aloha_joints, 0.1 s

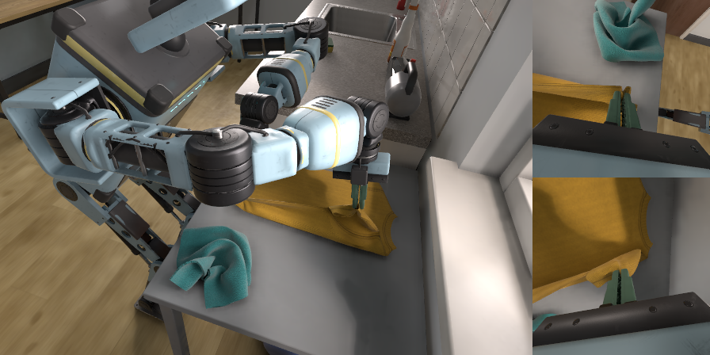R joints 136 13 -99 72 -91 87 -31, 636 -73 910, 22 -10 -97, 98 1 22, 3. L joints 135 17 -104 124 -101 41 24, 357 -96 858, 2 -59 -81, -100 -2 -1, 5. Torso joints 313. Base. Camera 564 -642 1437, -19 72 -67, 94 32 8
[2.353, 0.296, -1.823, 2.159, -1.770, 0.713, 0.420, 0.04, 2.368, 0.226, -1.720, 1.261, -1.583, 1.513, -0.547, 0.03, 0.313, 0.000, 0.000, 0.000]

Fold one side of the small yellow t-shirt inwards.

[2.301, 0.355, -1.833, 2.192, -1.852, 0.657, 0.430, 0.06, 2.363, 0.139, -1.764, 1.226, -1.631, 1.528, -0.488, 0.01, 0.313, 0.000, 0.000, 0.000]
